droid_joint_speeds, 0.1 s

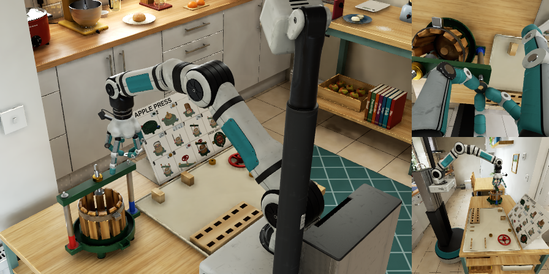R joints 1 45 70 0 64 136, 723 -15 281, 0 0 -100, -73 -68 0, 15, tips 0 -16 133, 94 -30 143, 9 13 132, -10 12 132, -94 -31 143. Torso joints 864. Base. Camera -493 864 1251, 60 -61 -52, -72 -70 0

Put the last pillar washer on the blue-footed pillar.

[0.00, 0.01, 0.03, 0.00, -0.04, 0.00, 0.99, 0.000, 0.000, 0.000, 0.000, 0.000, 0.000, 0.000, 0.000, 0.000, 0.000, 0.000, 0.000, 0.000, 0.000, 0.000, 0.000, 0.000, 0.000, 0.00]
